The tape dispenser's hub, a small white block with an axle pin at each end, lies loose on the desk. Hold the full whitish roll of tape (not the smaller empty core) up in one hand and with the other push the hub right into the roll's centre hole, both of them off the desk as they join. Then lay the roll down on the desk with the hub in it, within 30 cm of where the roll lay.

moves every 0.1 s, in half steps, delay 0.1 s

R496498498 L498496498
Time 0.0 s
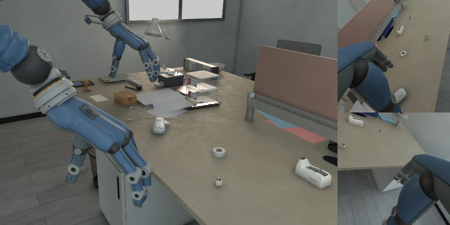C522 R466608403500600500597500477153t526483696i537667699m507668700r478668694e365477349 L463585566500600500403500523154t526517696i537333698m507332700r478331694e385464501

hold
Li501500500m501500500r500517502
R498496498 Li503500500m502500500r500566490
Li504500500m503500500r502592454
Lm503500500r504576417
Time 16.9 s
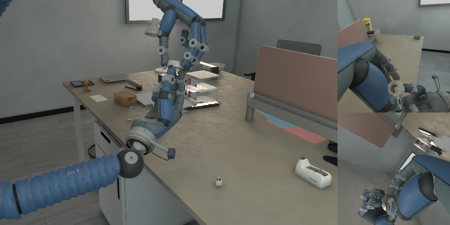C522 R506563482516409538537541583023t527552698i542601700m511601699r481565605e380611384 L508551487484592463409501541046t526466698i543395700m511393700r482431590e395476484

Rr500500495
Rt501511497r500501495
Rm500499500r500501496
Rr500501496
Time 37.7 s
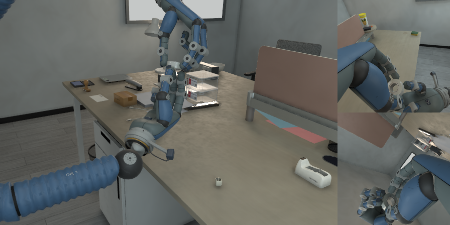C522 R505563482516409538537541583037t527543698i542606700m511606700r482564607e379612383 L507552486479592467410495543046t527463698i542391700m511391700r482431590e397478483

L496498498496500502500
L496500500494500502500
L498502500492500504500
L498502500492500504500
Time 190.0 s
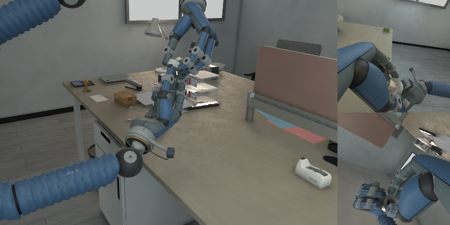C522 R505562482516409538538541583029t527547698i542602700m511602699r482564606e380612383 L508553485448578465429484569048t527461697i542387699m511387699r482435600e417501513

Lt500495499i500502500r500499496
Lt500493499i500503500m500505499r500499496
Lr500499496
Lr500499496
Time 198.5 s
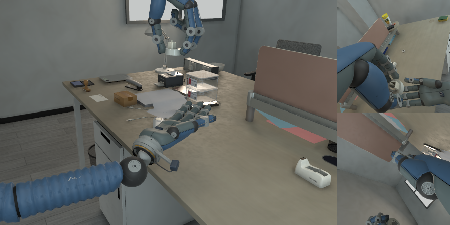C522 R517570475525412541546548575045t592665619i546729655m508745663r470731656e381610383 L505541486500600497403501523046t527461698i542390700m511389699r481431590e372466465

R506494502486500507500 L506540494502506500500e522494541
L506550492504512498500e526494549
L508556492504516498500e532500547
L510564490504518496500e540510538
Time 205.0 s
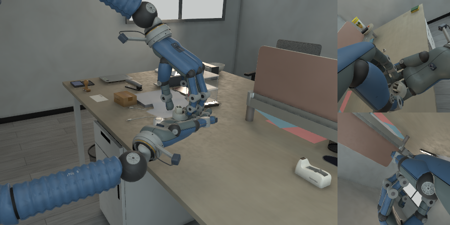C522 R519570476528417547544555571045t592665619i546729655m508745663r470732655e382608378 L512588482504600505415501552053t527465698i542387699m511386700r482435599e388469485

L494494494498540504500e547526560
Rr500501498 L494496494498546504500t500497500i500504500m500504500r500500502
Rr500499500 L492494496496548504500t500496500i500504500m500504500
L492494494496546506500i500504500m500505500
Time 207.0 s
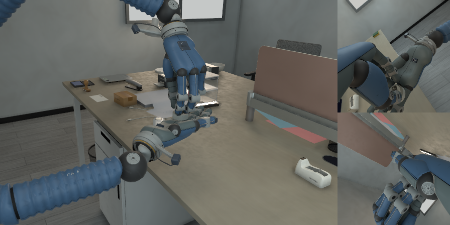C522 R519571476528417547544555571045t592665619i546729655m508745663r470731655e382608377 L510587481500600502456498590026t527451698i542399699m511399699r482435607e401478502

hold
hold
hold
hold
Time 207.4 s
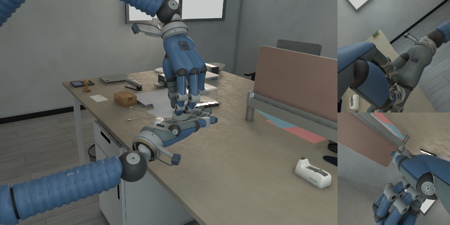C522 R519571476528417547544555571045t592665619i546729655m508745663r470731655e382608377 L510587481500600502456498590026t527451698i542399699m511399699r482435607e401478502

hold
hold
hold
hold
hold
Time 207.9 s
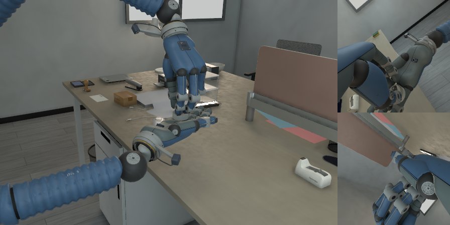C522 R519571476528417547544555571045t592665619i546729655m508745663r470731655e382608377 L510587481500600502456498590026t527451698i542399699m511399699r482435607e401478502

hold
hold
hold
hold
L496496502498510500500
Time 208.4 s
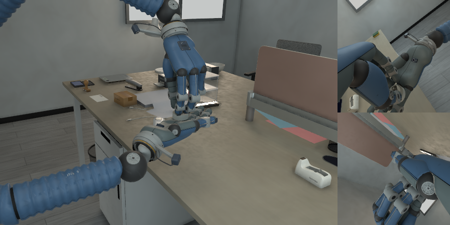C522 R519571476528417547544555571045t592665619i546729655m508745663r470731655e382608377 L510587481500600502456498590026t527451698i542399699m511399699r482435607e401478502

L494496504498520500500t500498500i500502500m500502500e535538528
Lt500497499i500501500m500501500r500500498
Lt500499500i500502500m500501500r500500499
L496496500t500498500i500501500m500501500
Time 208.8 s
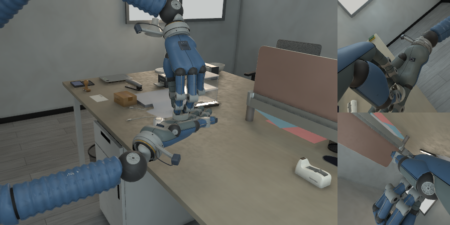C522 R519571476529417547544555571045t592665619i546729655m508745663r470731655e382608377 L510587481500600501463499593023t527449698i542400699m511400699r482435606e403479504

L496496498500502500500t499502500i500499500m499500500r500500501
Lt500498500i500501500m500502500r500500499
Lt500498500i500503500m500503500r500500501
Lt500496500i500504500m500505500
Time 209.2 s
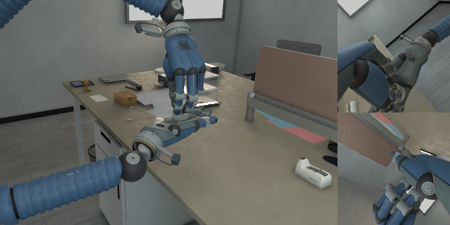C522 R519571476528417547544555571045t592665619i546729655m508745663r470731655e382609377 L510587481500600501464499593022t527449698i542401699m511401699r482435606e403480505

Lt500496500i500504500m500505500r500500501
Li500504500m500505500
Lt499501500i500504500m500499500
Rr500500501 Li500505500
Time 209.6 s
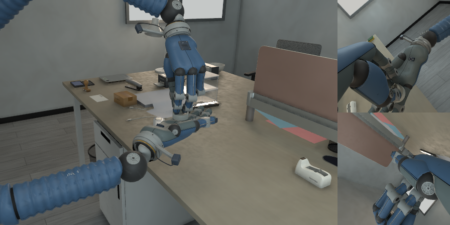C522 R519571476528417547544555571045t592665619i546729655m508745663r470731655e382608377 L510587481500600501464499593014t527446698i542406700m511406700r482435607e403480505

Rm499500499 L496496498t500498499i499500500m500502499
Lt501494499i499500499m500504499r500500497
Rr499500500 Lt501495499r500500495
Lr500500495
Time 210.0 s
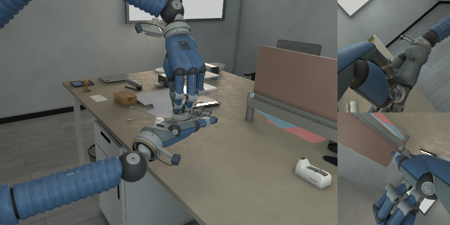C522 R519571476528417547544555571045t592665619i546729655m507745662r470731656e382609378 L510586481500600501464499593014t527446698i541406699m511406700r482435605e403480505

Lr500500495
Rm500500501 Li500502500r500499496
Lr500499496
Rr501500500 Lr500498497
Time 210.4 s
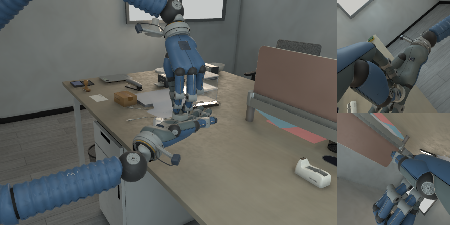C522 R519571476528417547544555571045t592665619i546729655m507745662r469731655e382609377 L510586481500600501464499593014t527445698i542406700m511406700r482435599e403480505

hold
hold
Lr500500499
hold
Rr500499500
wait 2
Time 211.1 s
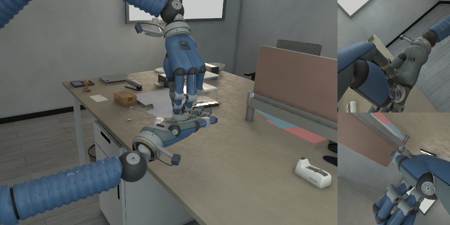C522 R519571476528417547544555571045t592665619i546729655m507745663r469731655e382609377 L510586481500600501464499593013t527446698i542406700m511406700r482433595e403480505

Rr500499500
Rr500499501
Rm501500499r500501500
L496494498
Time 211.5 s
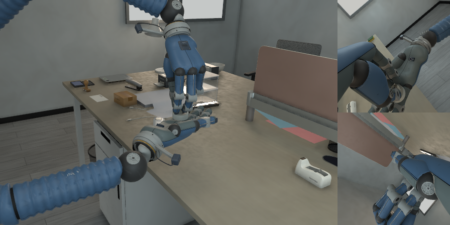C522 R519571476528417547544555571045t592665619i546729655m507745663r470730656e382608377 L510587481500600501464499593013t527446698i542406700m511406700r482433595e403480505

Rr500500501
Rr500500501 L498492500500500496500
Rr500500499 L500494502
Rr500501499 L502494504500500496500
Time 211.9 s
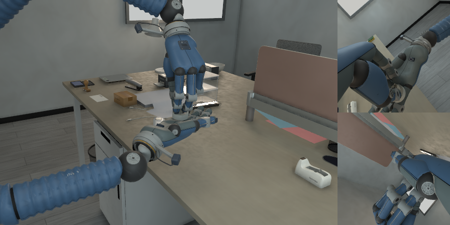C522 R519571476528417547544555571045t592665619i546729655m508745662r469731656e382608377 L510586481501600501464499593013t527446698i542406700m511406700r482433595e403480505

Rm500500501r500500499 L504496504500488498500
L502496500500450498500
L500496498498412498500e449454432
L496494498498386496500t500496499m500503499
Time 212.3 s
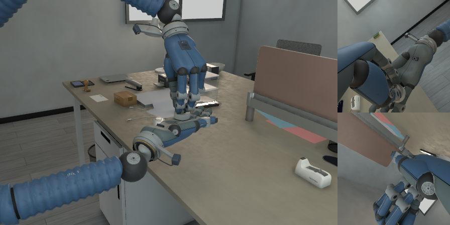C522 R519571476528417547544555571045t592665619i546729655m508745662r469731655e382608377 L512587482501600501451500587013t527446698i542406700m511406700r482433595e401478504

L494492502500388496500t500495499
L494492504502422496500r500499498e461488402
Rr500500501 Li500502499e487506445
R498492500 Lm500503499
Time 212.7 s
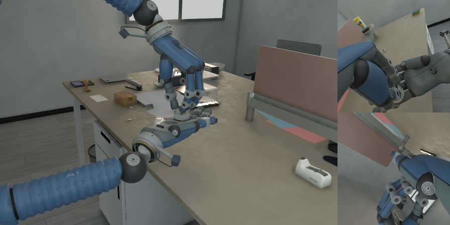C522 R519571476528416547544555571045t592665619i546729655m508745662r469731654e382608378 L511586482502600500412502547011t527444697i542407700m511407699r482433594e389469487

L498500502502498500500i499502499r500500499
Rm499500500 L496500498
R496492496
Rr500499500
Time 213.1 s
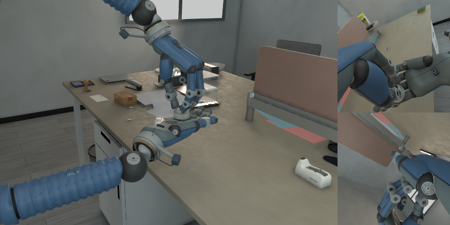C522 R519571476528417547544555571045t592665619i546729655m508745663r469732655e382608378 L512586483503600501411502545010t527444697i541407699m511407699r482432593e387469485

Rr500500499
Rr500499500
Rm501500500
Rr500499502
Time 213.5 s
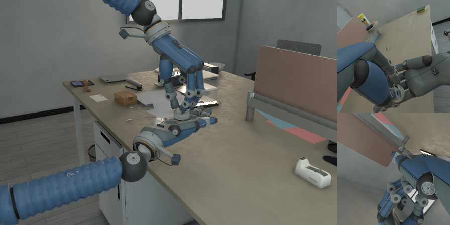C522 R519571476528417547544555571045t592665619i546729655m507745663r469731655e382608378 L511586482503600501411502545011t527444698i541407699m511407699r482432593e387469485

Rr500498503 L494498494
Rr500499502 L494498490
Rm500500499r501500500 L493500488
Rr500501499 L493500486
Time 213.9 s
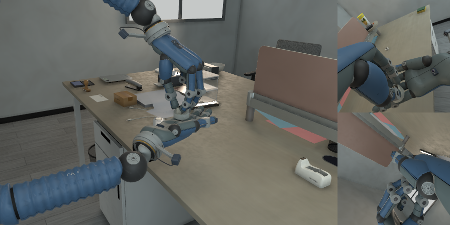C522 R519571476528417547544555571045t592665619i546729655m508745663r469730657e382608378 L511586482503600501411502545010t527444697i541407699m511407699r482432593e387469484

L491500486
L491500488
Rm500499501
Lt500498500i500501500m500502500
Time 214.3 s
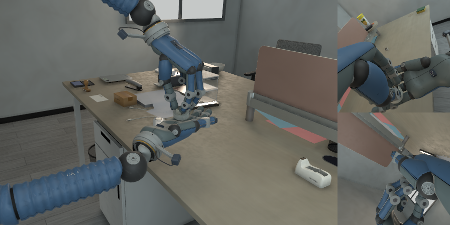C522 R519571476528417548543555571045t592665619i546729655m508745662r469731655e382608377 L511586480503600501411502545010t527444697i541408699m511407699r482432593e386469483

Rm499499502 Lt500499500i500499500m500501500
Rm499499502 Lt500502500i500498500m500499500
Lt500503500i500497500m500497500
Rm500501500 Lt500504500i500496500m500496500
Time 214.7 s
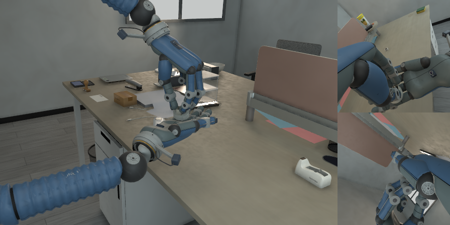C522 R519571476528417548543555571045t592665619i546729655m507744664r469731655e382608377 L511586480503600501411502545012t527445698i541406699m511406699r482432593e386468483

Rm500501499
Rm500501498
Rm500494506 Lm500499500
Rm501503495 L498498498i500501500
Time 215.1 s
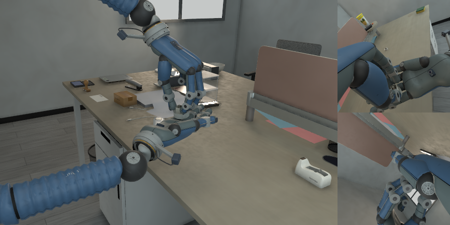C522 R519570476528417547544555571043t592665619i546729655m507741668r469731656e382608378 L511586480503600501411502545019t526448698i541403699m511403699r482432593e386469483

Rm501506491 L498502496
Rm500508488 L496506498
Rm500507489
Rm500503494 L496502498
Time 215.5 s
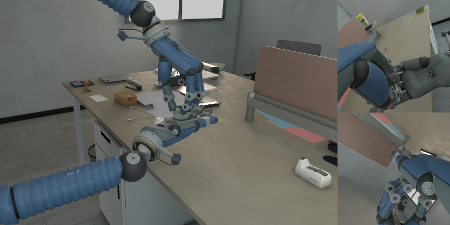C522 R519570476528417547544555571045t592665619i546729655m508744664r469731656e382608378 L511587480503600501411502545019t527448698i541404699m511402699r482432593e387469483

Rm500501500r500500499
Rm500499503 Lt500499500
Rr500501499
hold
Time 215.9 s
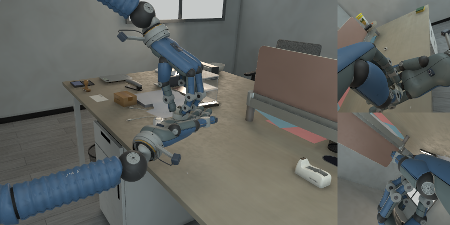C522 R519570476528417547544555571046t592665619i546729655m508746662r469731655e382608378 L510588480502600501411502545019t527448698i541404699m511402699r482432593e387469483

Rr500500501 Lm500501500
hold
hold
hold
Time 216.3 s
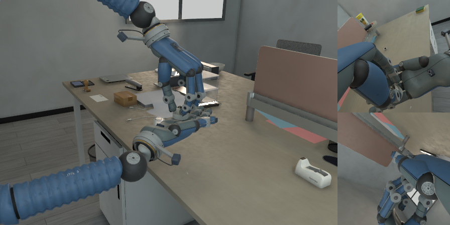C522 R519571476528417547544555571045t592665619i546729655m508745662r469732655e382608378 L511588480503600501411502545018t527448698i541404699m511403700r482432593e387469483

hold
hold
hold
Lm500499500r500500501
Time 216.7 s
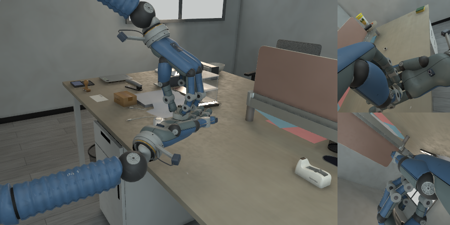C522 R519570476528417547544555571045t592665619i546729655m508745662r469732655e382608378 L510588480503600501411502545018t527448698i541404699m511403699r482432593e387469483

hold
hold
Rr500500499
hold
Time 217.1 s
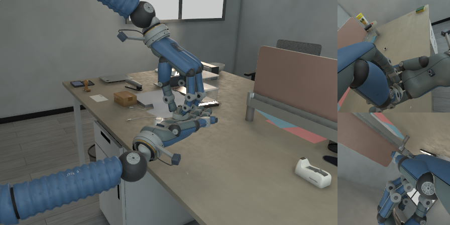C522 R519571476528417547544555571045t592665619i546729655m508745662r469731655e382608378 L511588480502600501411502545019t527448698i541404699m511402699r482432594e387469483

Li500499500m500499500r500501501
Rr500500501 Lr500501502
Rr500500501 Lt500501500r500501503
Lr500501503
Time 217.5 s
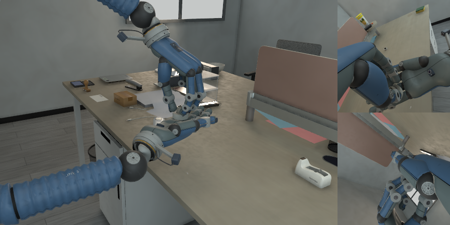C522 R519571476528417547544555571045t592665619i546729655m508745662r469732654e382608378 L511588480503600501411502545019t527448698i541403699m511401700r482433595e387469483

Li500499501r500501505
Lr500501506
Lr500501506
Rr500499500 Lr500501505
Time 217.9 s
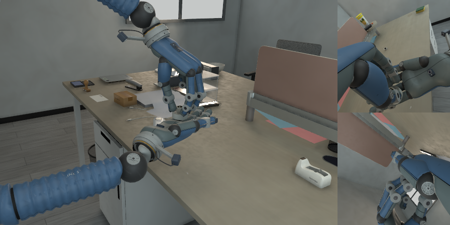C522 R519571476528417548544555571045t592665619i546729655m508745662r469732655e382609378 L511588480503600501411502545021t527449698i541402700m511401700r482435602e387469483

hold
Rr500499501
hold
hold
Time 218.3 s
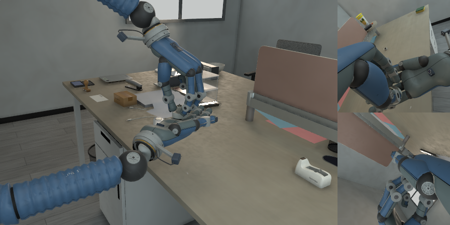C522 R519570476528417547544555571045t592665619i546729655m508745662r469731655e382608378 L510588480503600501411502545021t527449698i541402700m511401700r482436606e387469483

R496498496 Lt500501500
hold
Li501499500
Lr500500501
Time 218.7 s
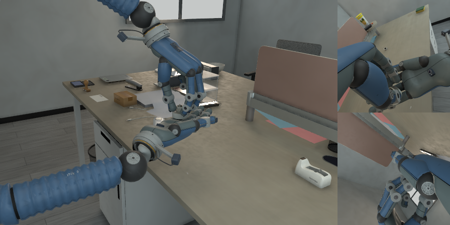C522 R519571476528417547544555571045t592665619i546729655m508745662r469731656e382608378 L511588480502600501411502545022t526449698i541402700m511401700r482436606e387469483

hold
Rr500501500
hold
Rr500500499
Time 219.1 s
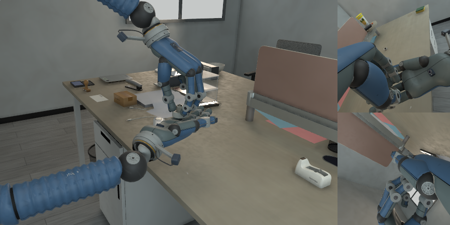C522 R519571476528417547544555571045t592665619i546729655m508745662r469733654e382609377 L510588480503600501411502545022t527449698i542401700m511401699r482436607e387469483

Rr501496504
Rr500499500
Rr500502496 Lt499500500
Rr500504493
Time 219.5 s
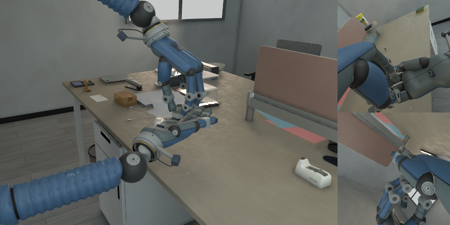C522 R519571476528416547544555571045t592665619i546729655m508745662r470727661e382609378 L511587480503600501411502545022t527449698i542401700m511401699r482436607e387469483

Rr500505492
Rr500503494 Lt499500501
Rr500501497
Rr500500501
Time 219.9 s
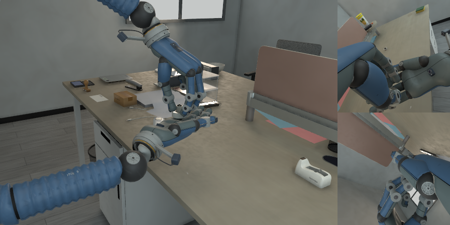C522 R519570476528417547544555571045t592665619i546729655m508745662r470732653e382609378 L511588480502600501411502545022t526449698i542401700m511401699r482436607e387469483

Rr500499502
Lt500500499
hold
Rr500499502
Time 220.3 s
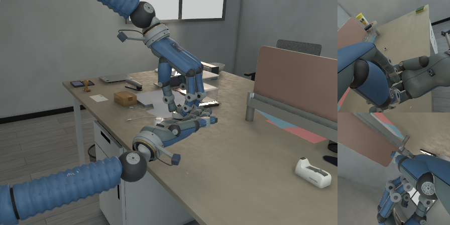C522 R519571476528417547544555571045t592665619i546729655m508745662r470731654e382609377 L510588480503600501411502545022t526449698i542401700m511401699r482436607e387469483

Rr500500501
hold
hold
hold
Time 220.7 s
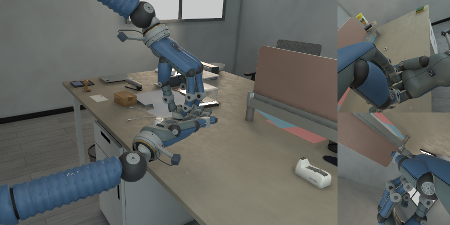C522 R519571476528417547544555571045t592665619i546729655m508745662r470731655e382609377 L510588480503600501411502545022t526449698i542401700m511401699r482436607e387469483

hold
hold
hold
hold
hold
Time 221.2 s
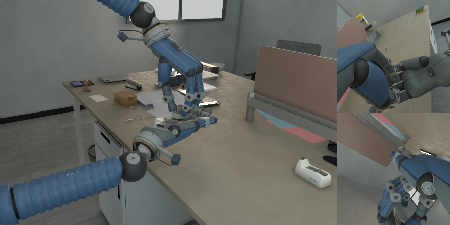C522 R519571476528417547544555571045t592665619i546729655m508745662r470731655e382609377 L511588480503600501411502545022t526449698i542401700m511401699r482436607e387469483

Rr499500500
hold
hold
Lt500503500i500498500m500497500
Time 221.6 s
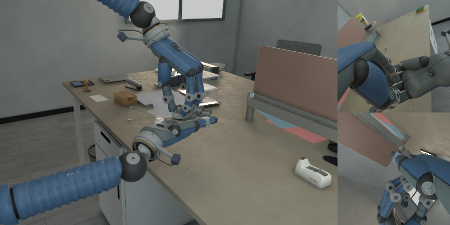C522 R519571476528417547544555571045t592665619i546729655m508745662r469731655e382609377 L511588480503600501411502545022t526449698i542401700m511401699r482436607e387469483

hold
L496494498
Rr501499500
Lt501503500i500497500m500497500
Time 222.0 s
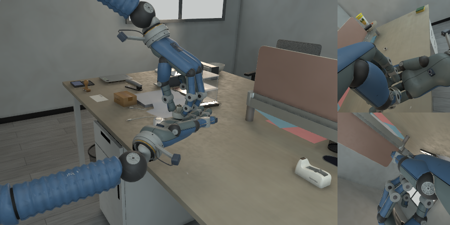C522 R519571476528417547544555571045t592665619i546729655m508745662r469731655e382609377 L510588480503600501411502545027t526452698i542399700m511399699r482436607e387469483

hold
Rr500501500
hold
L498494502500500502500t500503500i500497500m500497500
